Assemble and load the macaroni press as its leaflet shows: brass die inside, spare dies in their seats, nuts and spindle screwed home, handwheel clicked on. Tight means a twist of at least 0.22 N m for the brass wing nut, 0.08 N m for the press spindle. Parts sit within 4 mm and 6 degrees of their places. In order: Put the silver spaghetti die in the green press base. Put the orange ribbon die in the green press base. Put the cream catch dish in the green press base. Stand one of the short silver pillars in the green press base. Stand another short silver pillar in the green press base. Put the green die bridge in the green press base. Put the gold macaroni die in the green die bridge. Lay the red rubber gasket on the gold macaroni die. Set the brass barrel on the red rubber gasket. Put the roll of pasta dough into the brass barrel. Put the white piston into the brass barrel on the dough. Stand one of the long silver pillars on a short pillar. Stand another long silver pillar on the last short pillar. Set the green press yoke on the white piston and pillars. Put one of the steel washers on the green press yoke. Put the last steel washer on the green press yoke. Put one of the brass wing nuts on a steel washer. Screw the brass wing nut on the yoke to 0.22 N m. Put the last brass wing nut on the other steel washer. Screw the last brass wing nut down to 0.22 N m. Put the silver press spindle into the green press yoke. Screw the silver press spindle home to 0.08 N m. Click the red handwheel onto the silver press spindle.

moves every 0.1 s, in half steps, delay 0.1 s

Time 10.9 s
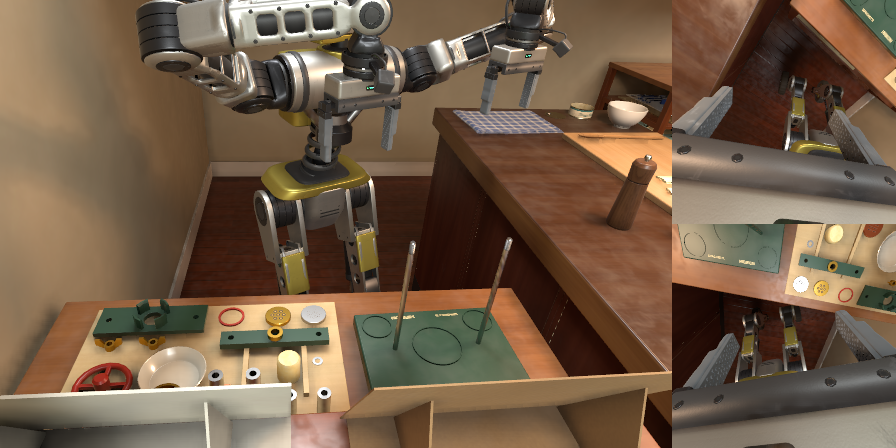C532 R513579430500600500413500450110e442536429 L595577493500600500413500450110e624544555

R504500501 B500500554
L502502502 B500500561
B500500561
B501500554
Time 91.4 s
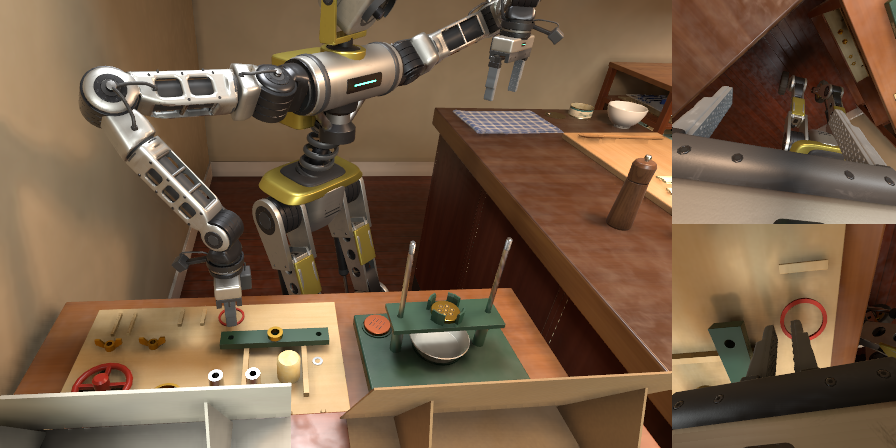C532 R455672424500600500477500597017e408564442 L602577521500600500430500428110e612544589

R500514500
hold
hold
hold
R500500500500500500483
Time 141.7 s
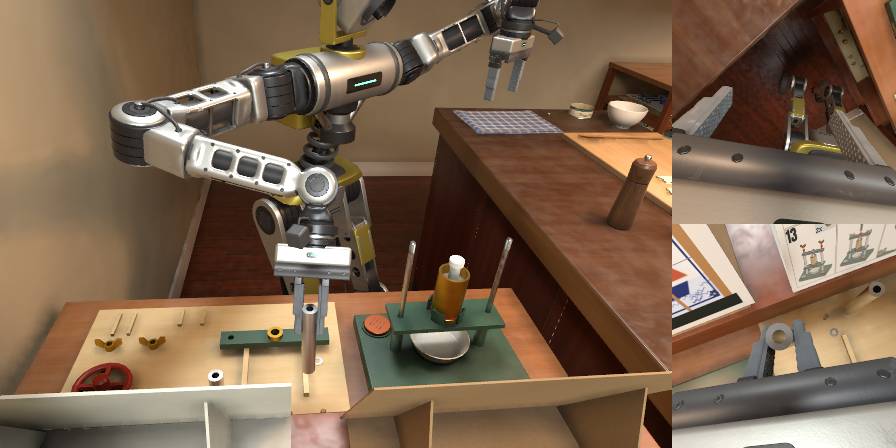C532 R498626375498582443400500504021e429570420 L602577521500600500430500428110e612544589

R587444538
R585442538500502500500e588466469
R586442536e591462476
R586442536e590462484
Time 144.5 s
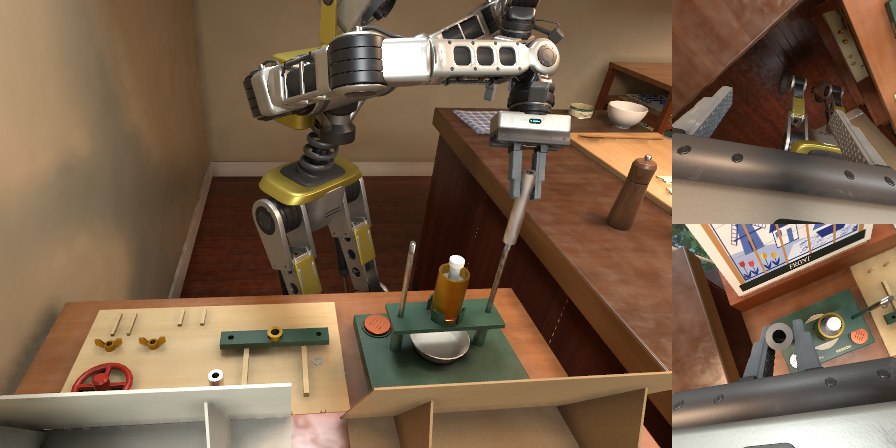C532 R579586409496582443400500508021e510542426 L602577521500600500430500428110e612544589

hold
R500514500
R500526500
R500528500
R500520502
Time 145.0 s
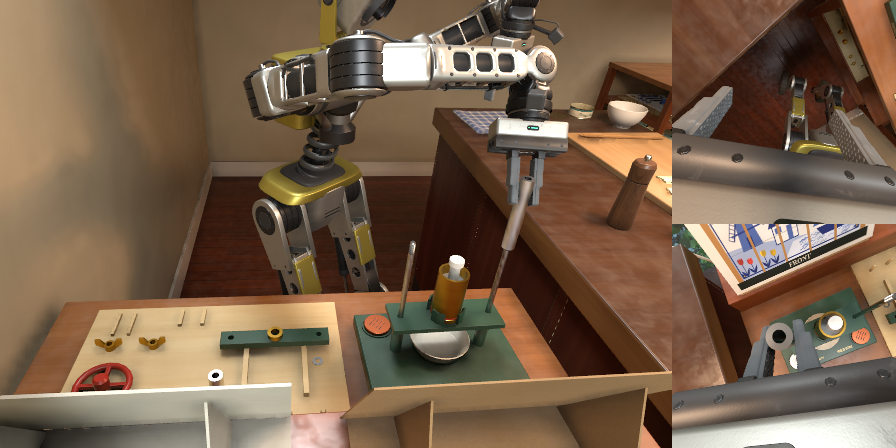C532 R579589409496582443400500508021e511543426 L602577520500600500430500428110e612544589

R500510500
hold
R500500500
hold
R500504500
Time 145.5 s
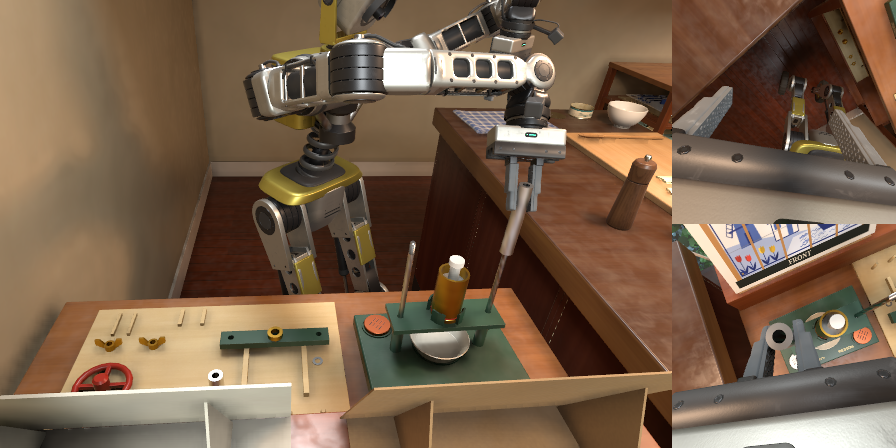C532 R579592409496582443400500508021e511544425 L602577520500600500430500428110e612544589

R500520500
R500540500
R500564500
R500580500
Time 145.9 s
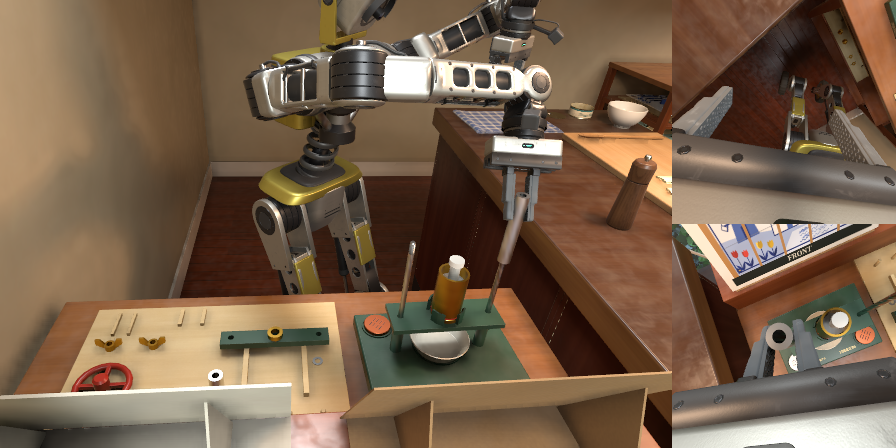C532 R579598409496582443400500508021e511546425 L602577521500600500430500428110e612544589

R498586500
R500586500
R500578500
R500568502
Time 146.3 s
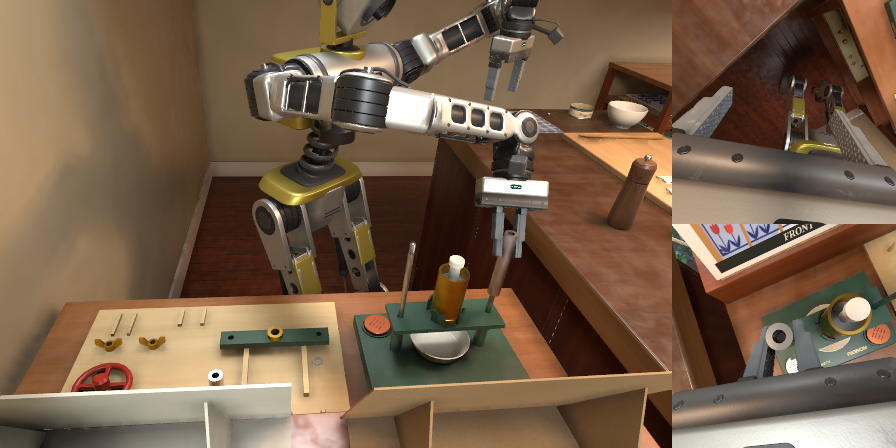C532 R579617409495582443400500508021e513555423 L602577520500600500430500428110e612544589

R500548502
R500528500
R500510500
hold
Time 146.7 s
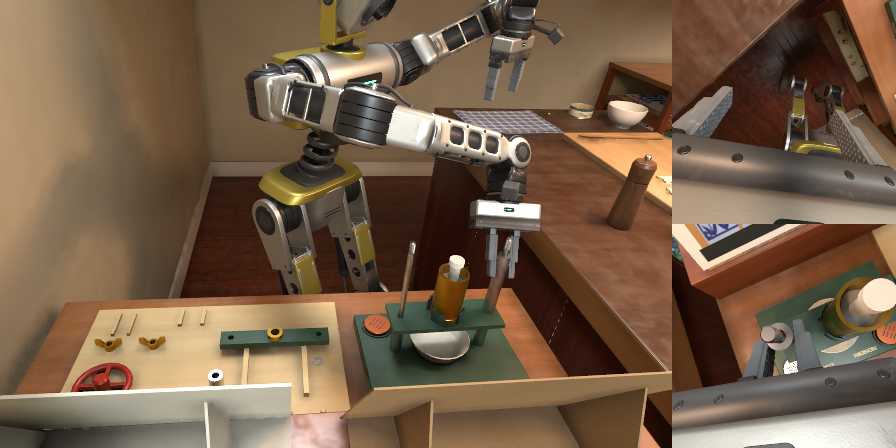C532 R579626409496582443400500508021e514561423 L602577520500600500430500428110e612544589

hold
R500500500500500500510
R500500500500500500509
hold
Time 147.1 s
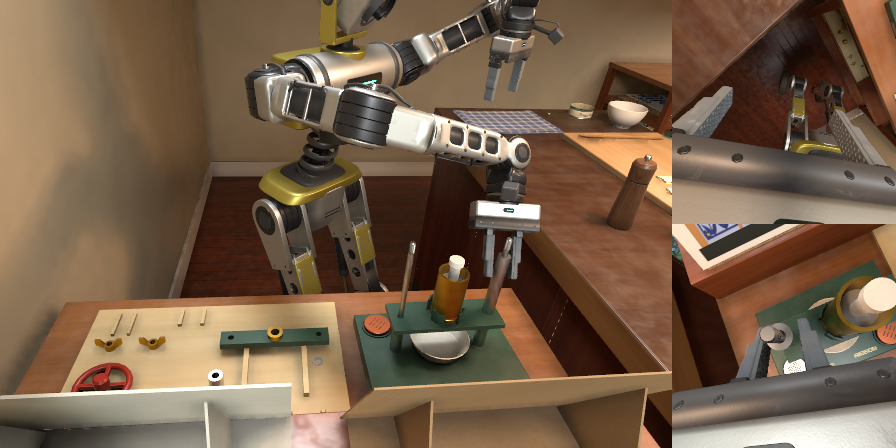C532 R579626409496582443400500508031e514561423 L602577521500600500430500428110e612544589

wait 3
R501490516
R499478534
R481474546
R456480548
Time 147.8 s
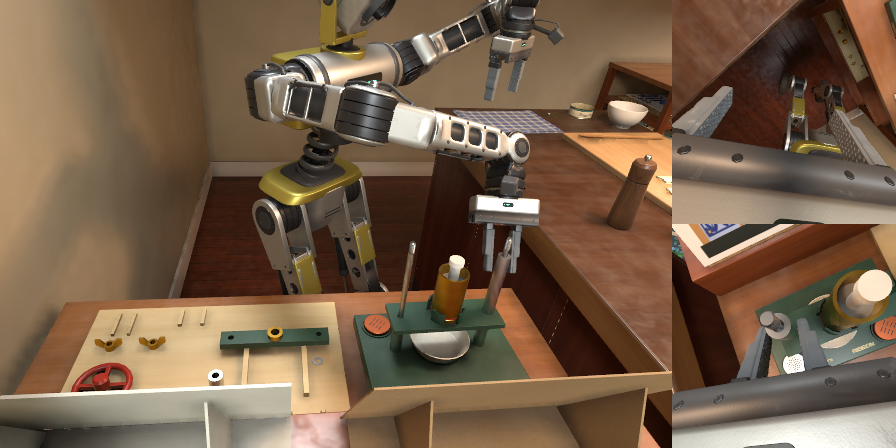C532 R579624413496582443400500508030e515559423 L602577520500600500430500428110e612544589

R427490539
R407498528500498500500
R396504516
R392508505
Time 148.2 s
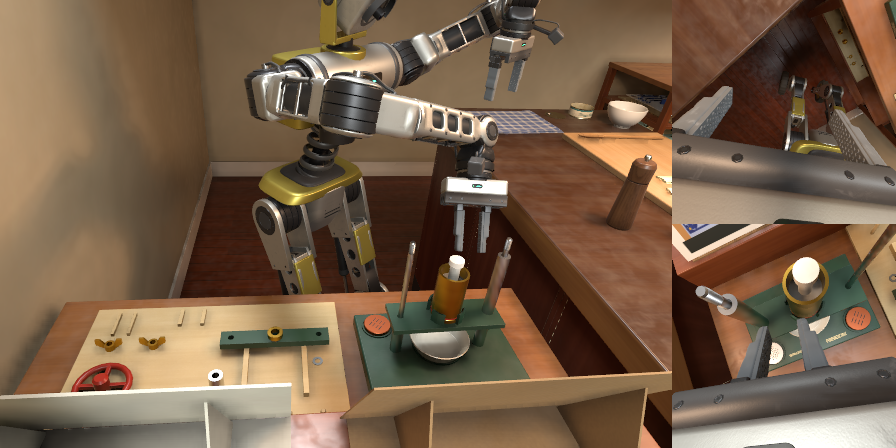C532 R564621422497582442400501507030e506555419 L602577521500600500430500429110e612544589

R394512492502500502500
R396514478
R398516466
R401516460
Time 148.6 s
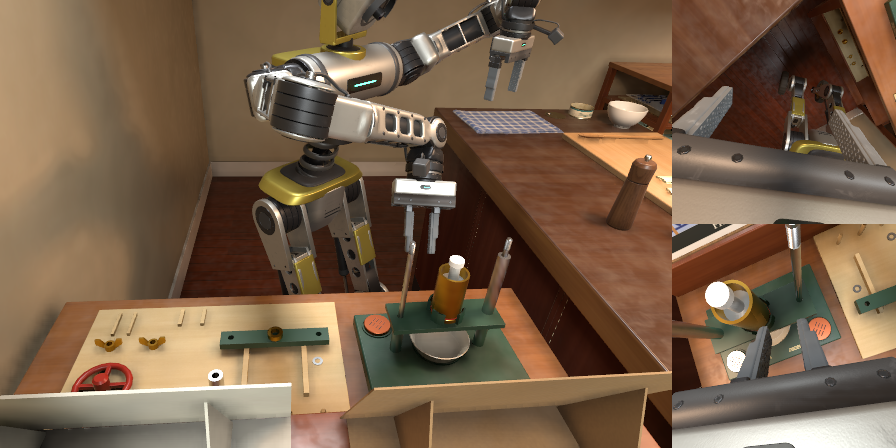C532 R541623421497582443400501506030e488555411 L602577521500600500430500428110e612544589

R404518455500500502500e382510488
R406518451500498502503e377514499
R409518449e371522510
R411518446500500500504e367538524
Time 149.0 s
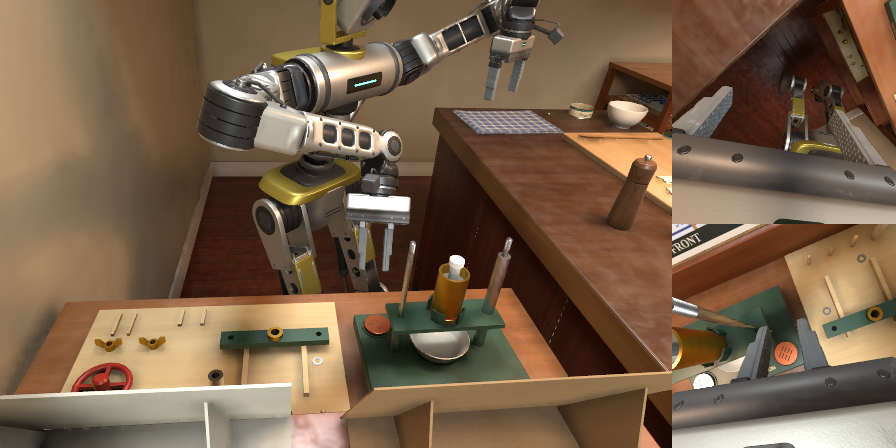C532 R520627411497582443400500505030e462558409 L602577521500600500430500429110e612544589

R414518442e367554538
R415518438
R415518434
R419518433
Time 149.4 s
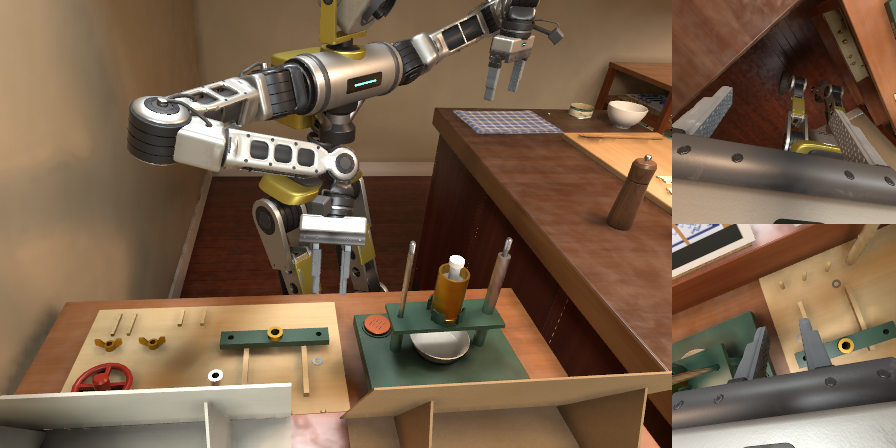C532 R501631398497582443400500505034e433568417 L602577520500600500430500428110e612544589

R419518433500498500500
R420516431
R420516431
R424518431
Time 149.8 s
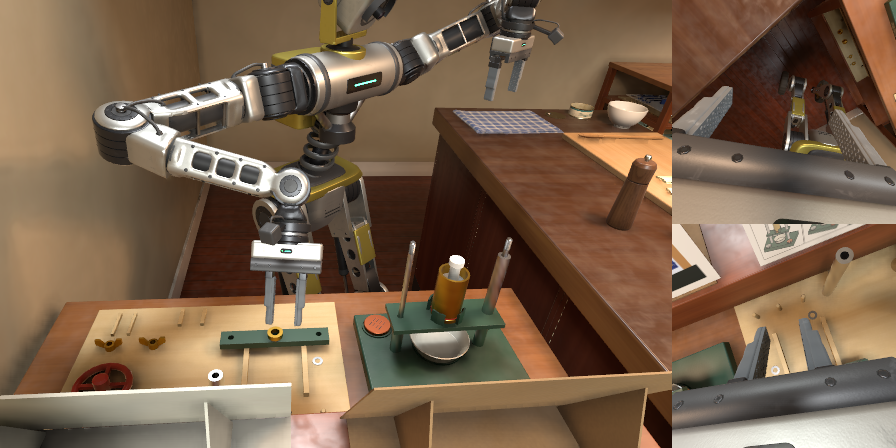C532 R483635383498582443400501504034e416575432 L602577521500600500430500428110e612544589

R428518430
R431516435
R445512449498498500500
R461508466
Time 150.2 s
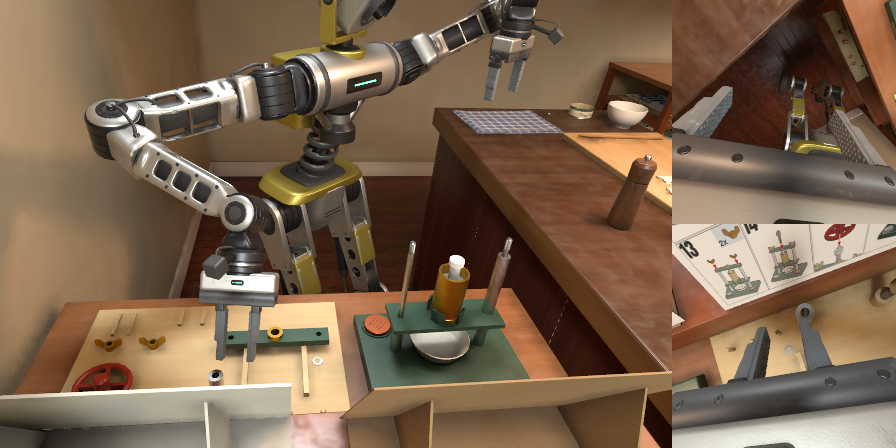C532 R467639368498582443400500504034e410576439 L602577521500600500430500428110e612544589

R481502481
hold
hold
hold
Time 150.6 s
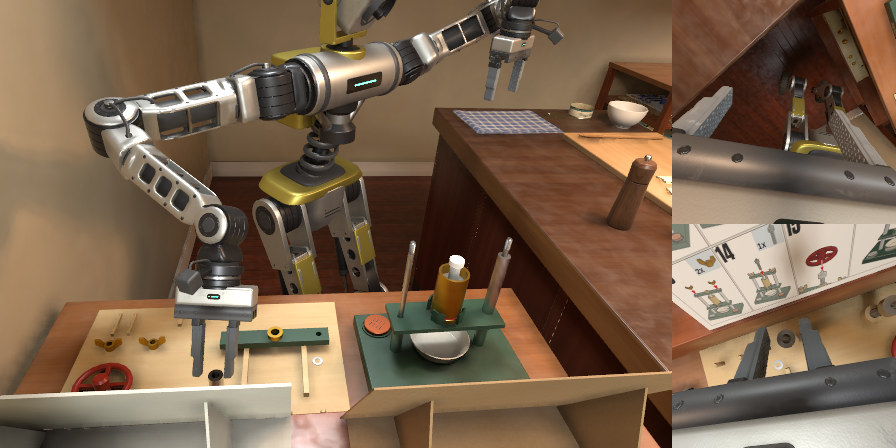C532 R461640364499582443400501503034e409576440 L602577521500600500430500428110e612544589

hold
R500516500
R500530500
R500540500
R500544500
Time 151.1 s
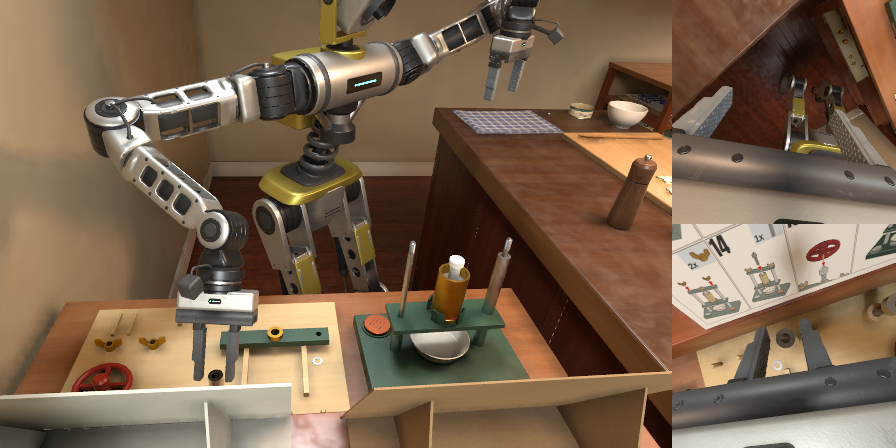C532 R461643364499582443400500503034e410576439 L602577521500600500430500428110e612544589

R500540500
R500530500
R500520502
R500512502
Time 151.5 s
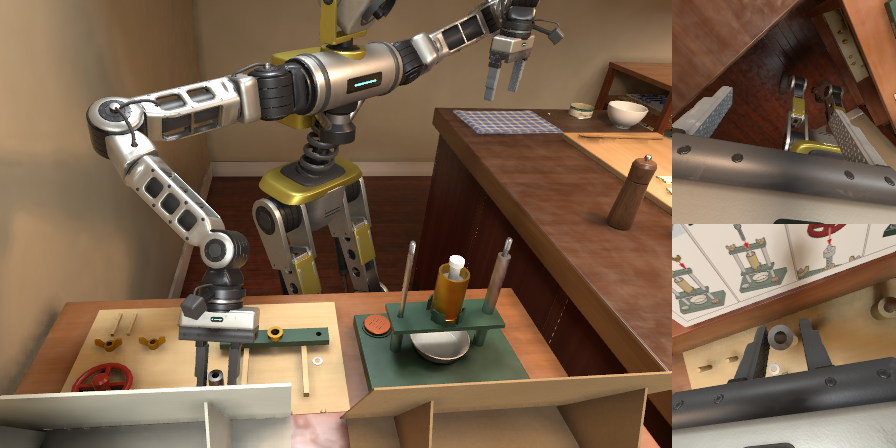C532 R461651363499582443400500503034e412575436 L602577520500600500430500429110e612544589

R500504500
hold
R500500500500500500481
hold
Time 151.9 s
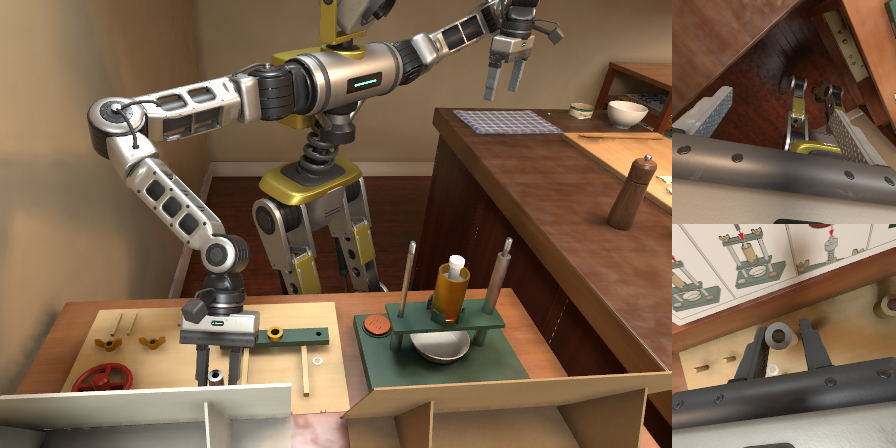C532 R461653364499582443400500503034e412575436 L602577521500600500430500428110e612544589

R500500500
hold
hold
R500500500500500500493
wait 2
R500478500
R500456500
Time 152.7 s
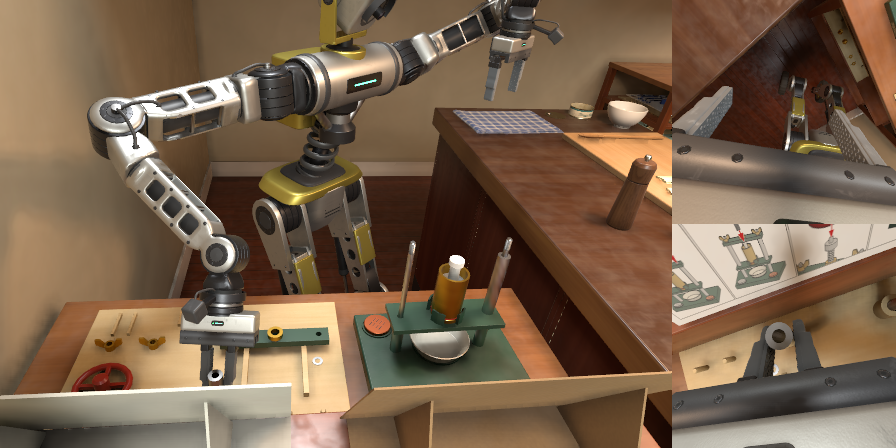C532 R461653364499582443400500503021e412575436 L602577521500600500430500428110e612544589

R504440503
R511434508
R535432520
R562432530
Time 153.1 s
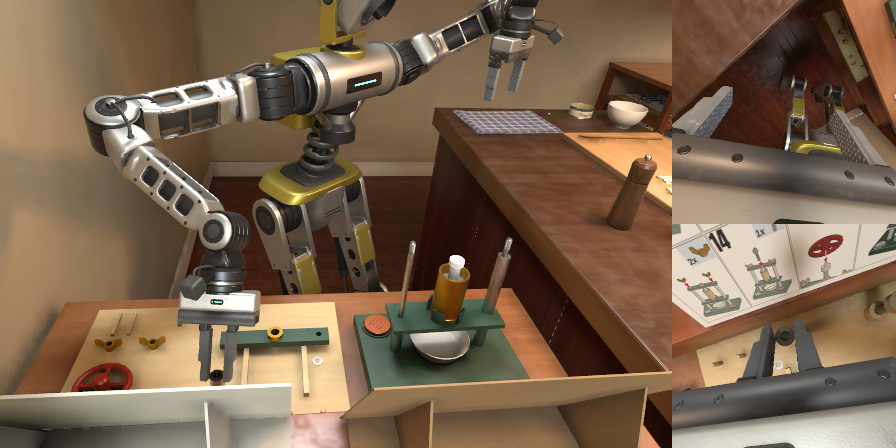C532 R462641365499582443400501503022e409575439 L602577521500600500430500428110e612544589

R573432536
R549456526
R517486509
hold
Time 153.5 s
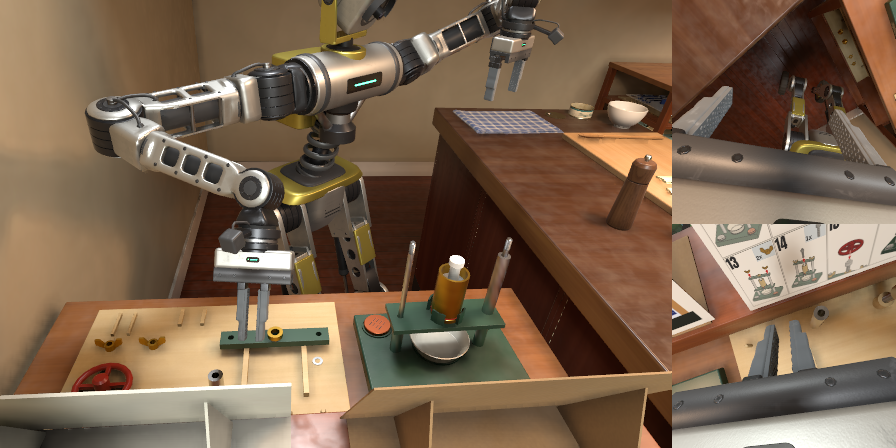C532 R475628371499582443400500503014e412574436 L602577521500600500430500428110e612544589

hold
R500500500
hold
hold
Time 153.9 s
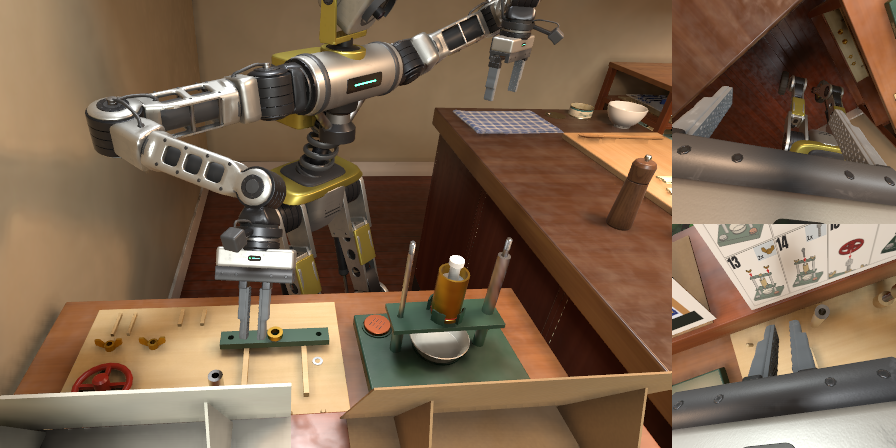C532 R475628371498582443400500503014e412574435 L602577521500600500430500429110e612544589

hold
R487512492
R470526483500500500520
R453540476
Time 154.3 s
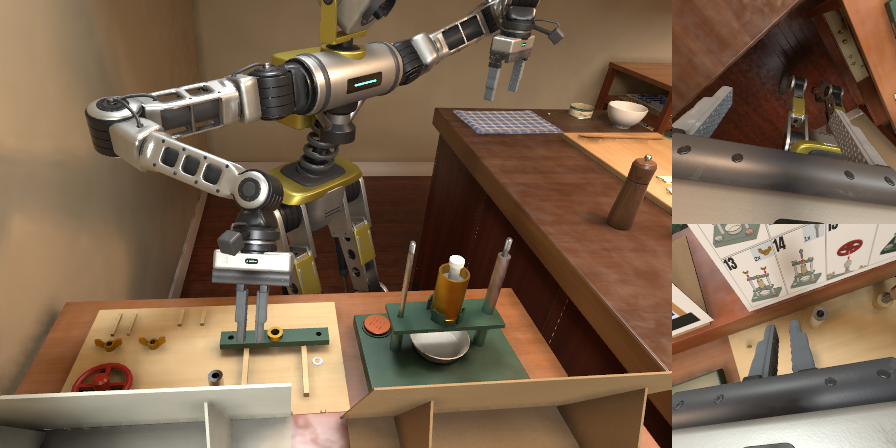C532 R473629370498582443400500503015e412574436 L602577521500600500430500428110e612544589

R446546471500500500507
R451542474
R464532482
R481516491
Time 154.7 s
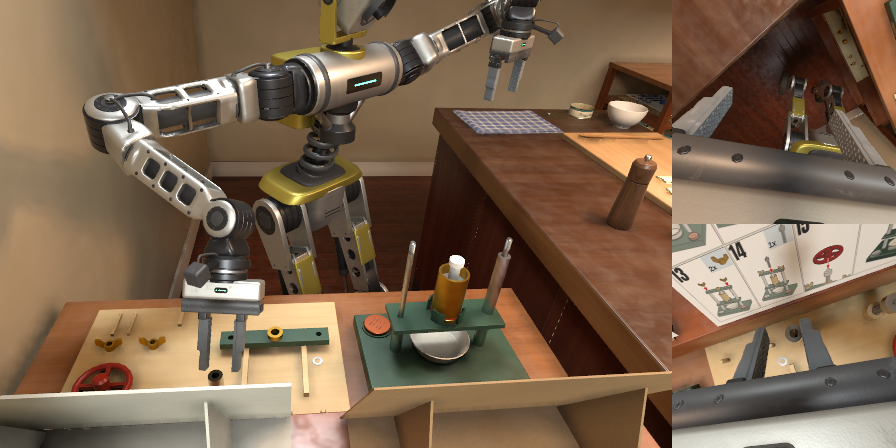C532 R463639364498582443400500503036e410574439 L602577520500600500430500428110e612544589

hold
hold
R500500500
R500502500
R500514500
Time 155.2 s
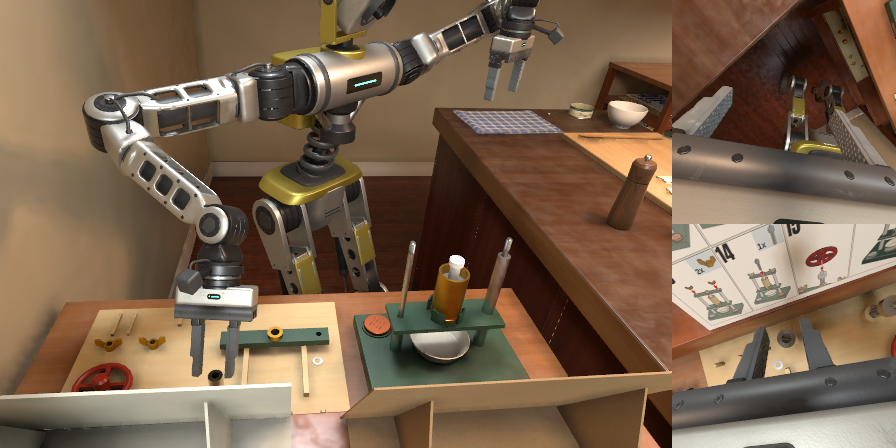C532 R461640364498582443400500503036e409574439 L602577521500600500430500428110e612544589

R500528500
R500540498498502500500
R500544500
R502538500500500500500
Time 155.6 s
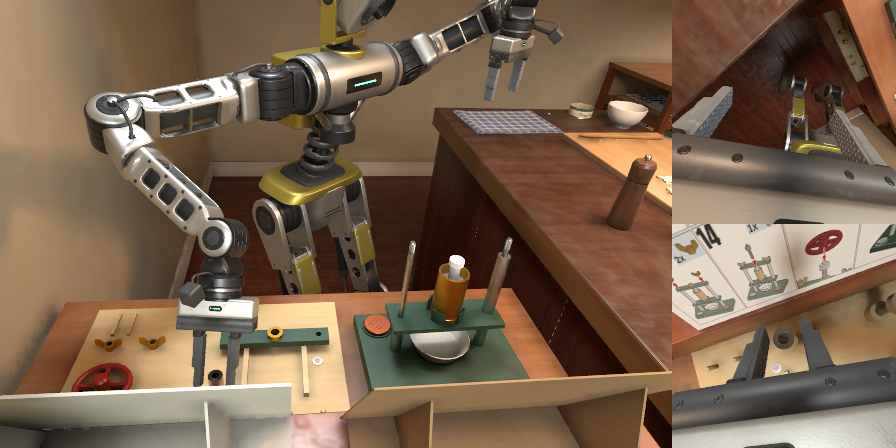C532 R461647363498582442400500504036e411573438 L602577521500600500430500428110e612544589

R500530500
R500520500
R500512502
hold
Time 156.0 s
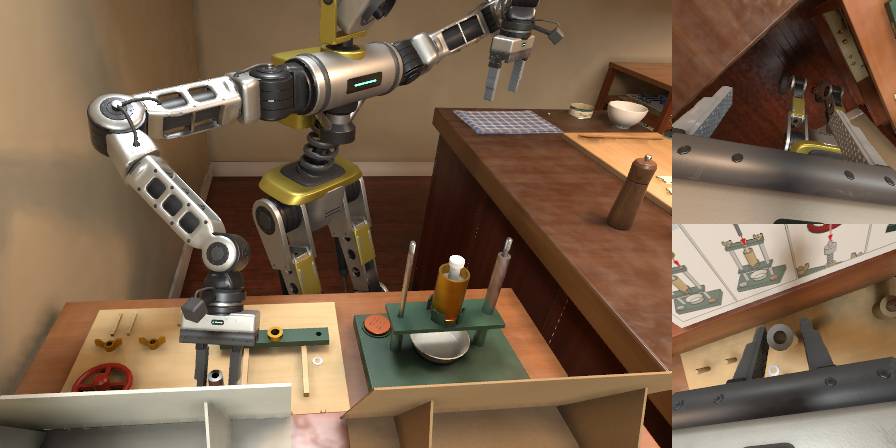C532 R461652363498582442400500504036e413573435 L602577520500600500430500428110e612544589

hold
hold
R500500498500500500479
hold
R500500500
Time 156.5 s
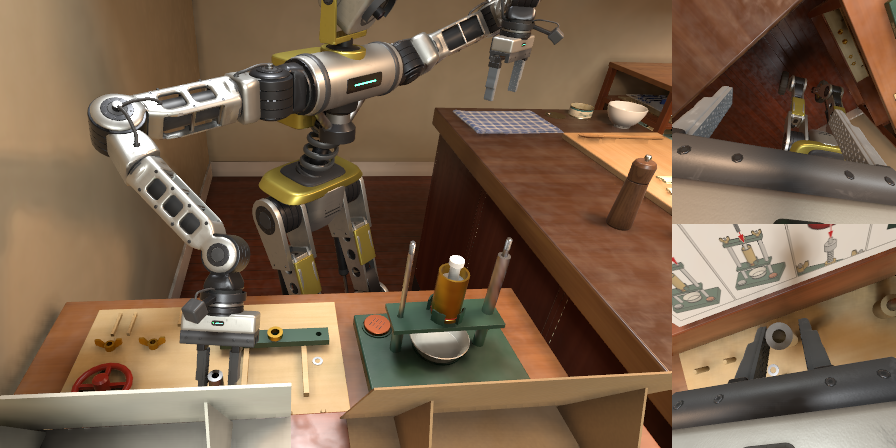C532 R461653363498582442400500504020e413573435 L602577521500600500430500428110e612544589

hold
R500500500500500500494
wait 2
R500480500e492506511
R500460500e485508520
R500446500
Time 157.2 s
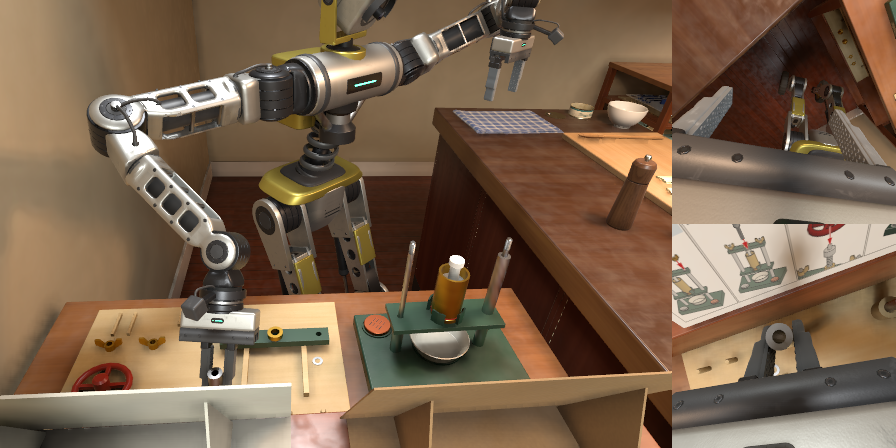C532 R461650363498582443400500504020e412574435 L602577520500600500430500428110e612544589

R506438503
R528436514
R551436526500502500500
R566436533
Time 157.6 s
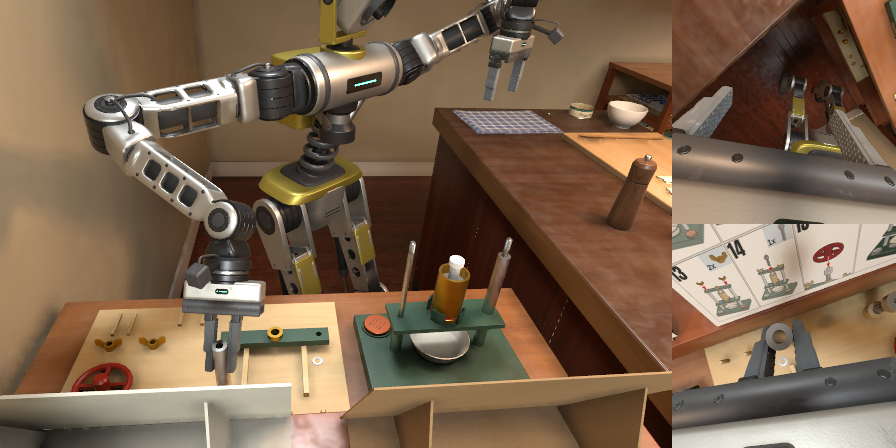C532 R465637366498582443400500504020e410574439 L602577520500600500430500428110e612544589

R569436535
R571434535
R569434535500502500500
R569436535
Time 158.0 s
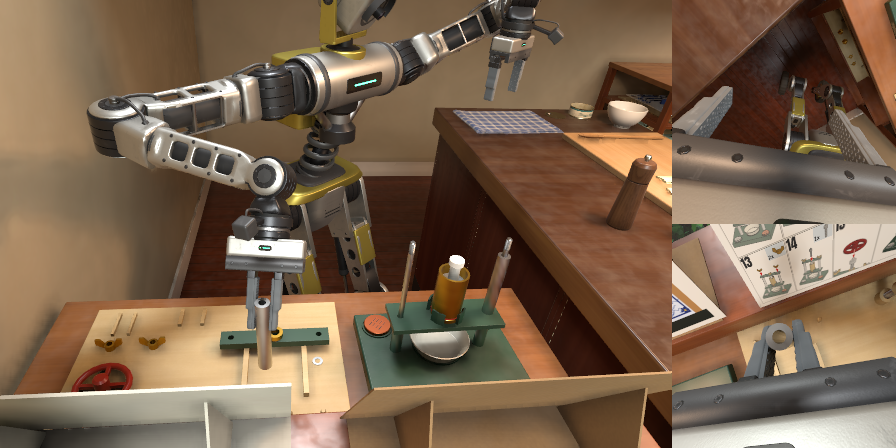C532 R481622373497582443400500505020e414573433 L602577521500600500430500428110e612544589

R571436535
R571434535
R571434535
R569436535500502500500e567466458
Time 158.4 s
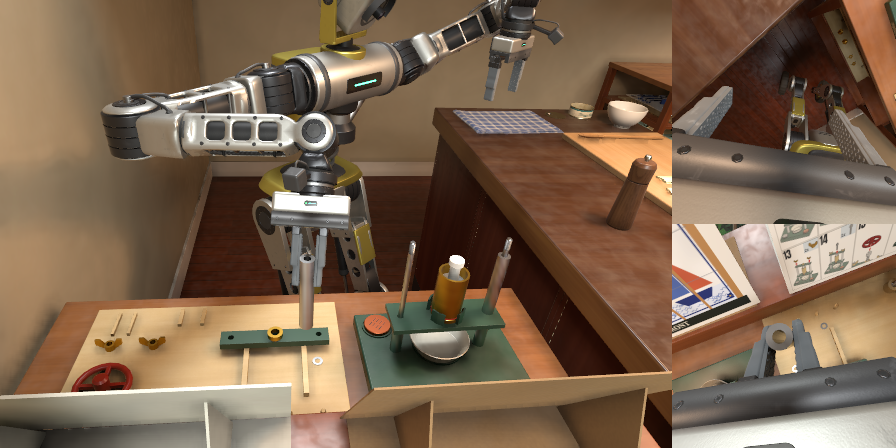C532 R496608381497582443400500505020e425570423 L602577520500600500430500428110e612544589

R569436535e573460461
R571436535e578458466
R573438538e581456472
R573440540
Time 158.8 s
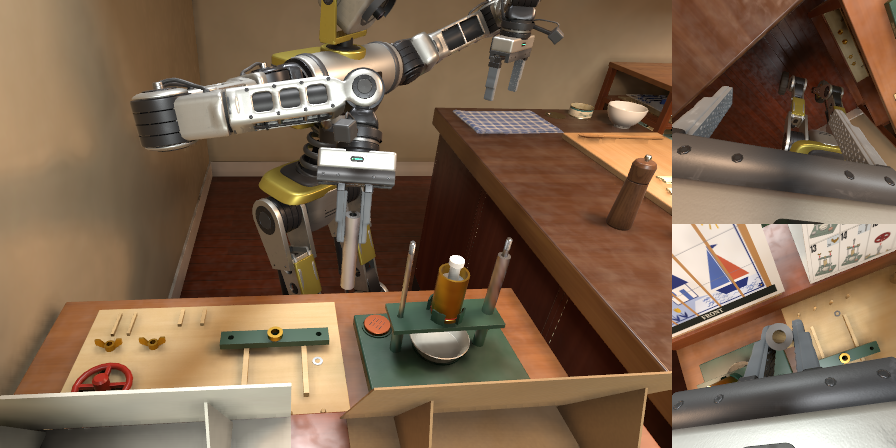C532 R512594389496582443400500506020e441562414 L602577520500600500430500429110e612544589

R575442540500502500500e585448487
R576450542e583430501
R574462544e577424512
R563480540498502500500e564438516
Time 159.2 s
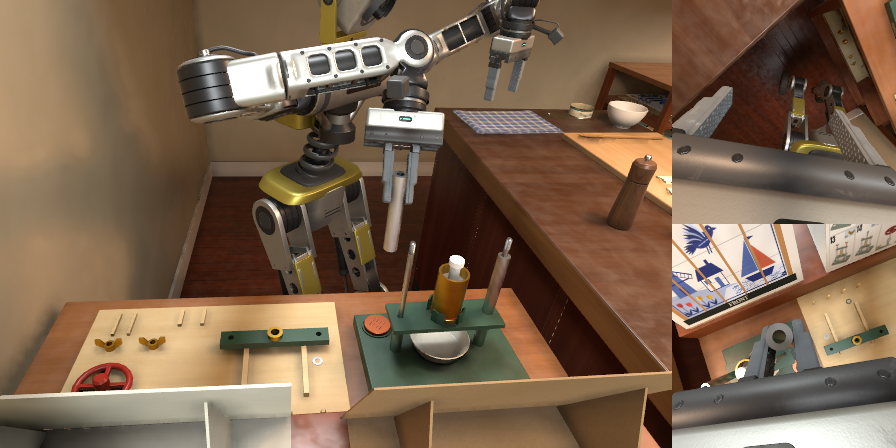C532 R528582398495582443400500508020e459549412 L602577520500600500430500428110e612544589

R546498531e548458516
R526512518e525478510
R507516505e507490505
R500512500e498496502
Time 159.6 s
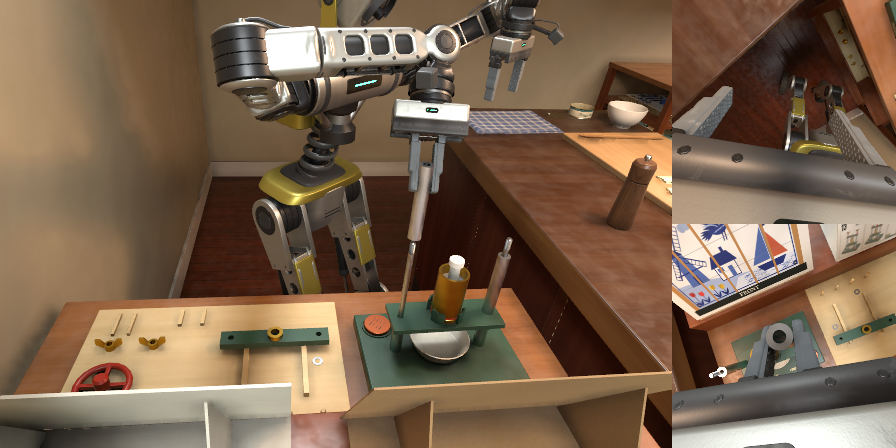C532 R537582404495581442400500509020e470539415 L602577521500600500430500428110e612544589

hold
hold
hold
R500504500
R498508502
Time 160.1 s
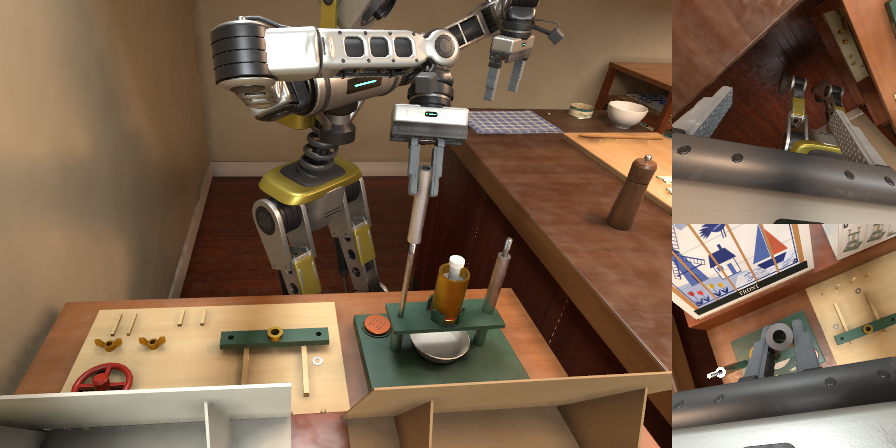C532 R537583404495581442400500508020e470539415 L602577521500600500430500429110e612544589

R498510502
R500510500
hold
hold
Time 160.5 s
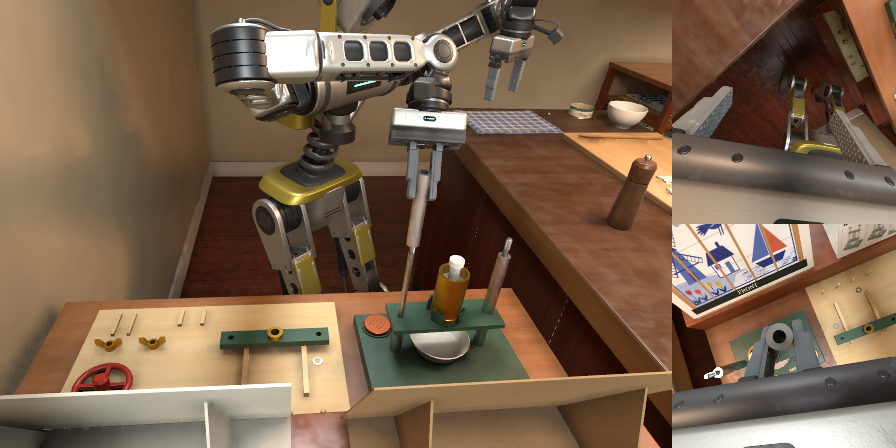C532 R537585404495581442400500508020e470539415 L602577521500600500430500428110e612544589

hold
R500514500
R500526500
R500528500
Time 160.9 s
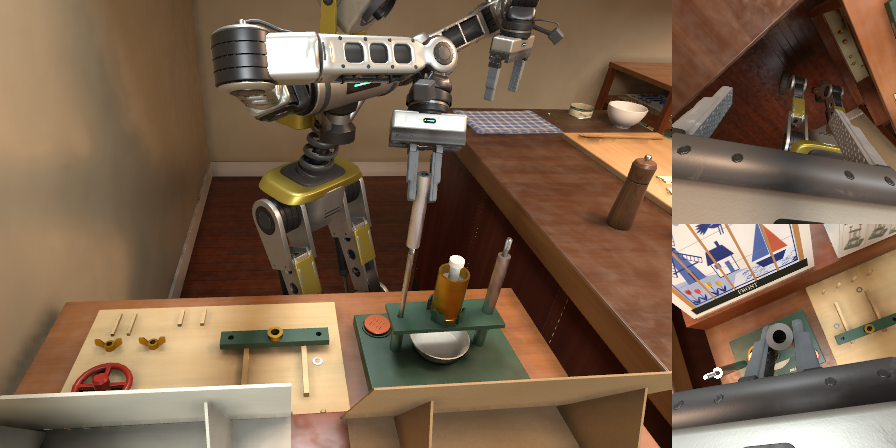C532 R537587404495581442400500508020e470540414 L602577521500600500430500428110e612544589

R500520500
R500510500
hold
hold
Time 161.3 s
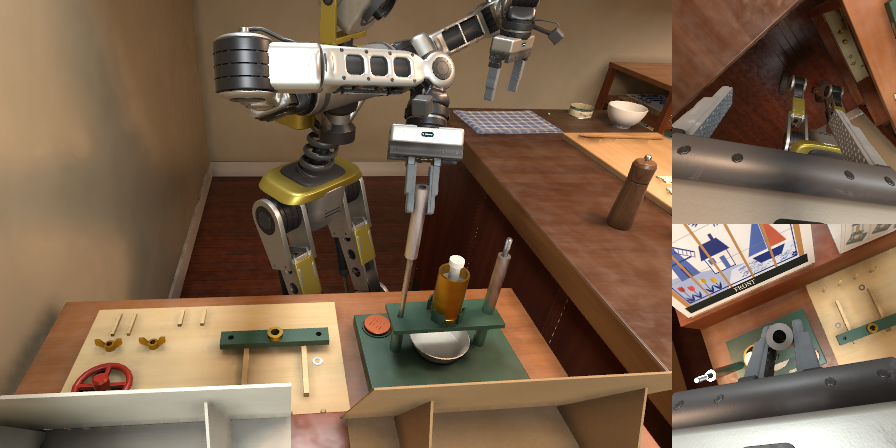C532 R537591404495581442400500508020e471542413 L602577521500600500430500428110e612544589

hold
R500520502
R500542502
R500564498
R500580498
